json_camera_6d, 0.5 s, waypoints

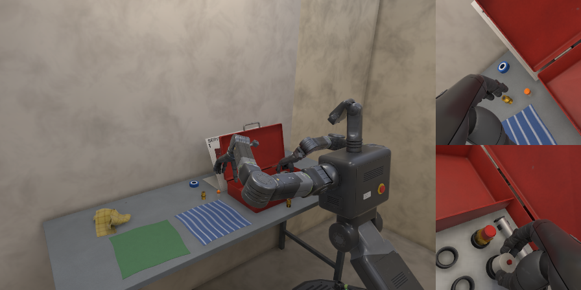R 368 173 1622, 1 94 35, -88 -16 44, 24, tips 15 28 124, 24 66 125, 6 68 125, -10 43 56, -22 42 51. L 51 145 1401, 1 94 34, 54 28 -80, 96, tips 15 12 123, 21 -106 124, 4 -106 125, -13 -107 122, -28 -104 102. Base. Camera 782, -1 -94 -34
{"right": {"position": [0.368, 0.173, 1.622], "rotation": [-0.471, 0.311, -0.825, -0.882, -0.160, 0.443], "gripper": 0.024, "thumb": [0.015, 0.028, 0.124], "index": [0.024, 0.066, 0.125], "middle": [0.006, 0.068, 0.125], "ring": [-0.010, 0.043, 0.056], "little": [-0.022, 0.042, 0.051]}, "left": {"position": [0.051, 0.145, 1.401], "rotation": [0.842, -0.191, 0.504, 0.539, 0.277, -0.796], "gripper": 0.096, "thumb": [0.015, 0.012, 0.123], "index": [0.021, -0.106, 0.124], "middle": [0.004, -0.106, 0.125], "ring": [-0.013, -0.107, 0.122], "little": [-0.028, -0.104, 0.102]}, "base": [0.000, 0.000, 0.000]}

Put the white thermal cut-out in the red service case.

{"right": {"position": [0.368, 0.179, 1.627], "rotation": [-0.479, 0.323, -0.816, -0.878, -0.181, 0.443], "gripper": 0.009, "thumb": [0.016, 0.045, 0.119], "index": [0.023, 0.058, 0.124], "middle": [0.006, 0.058, 0.122], "ring": [-0.010, 0.043, 0.056], "little": [-0.021, 0.041, 0.051]}, "left": {"position": [0.051, 0.145, 1.401], "rotation": [0.842, -0.191, 0.504, 0.539, 0.277, -0.795], "gripper": 0.096, "thumb": [0.015, 0.012, 0.123], "index": [0.021, -0.106, 0.124], "middle": [0.004, -0.106, 0.125], "ring": [-0.013, -0.107, 0.122], "little": [-0.028, -0.104, 0.102]}, "base": [0.000, 0.000, 0.000]}
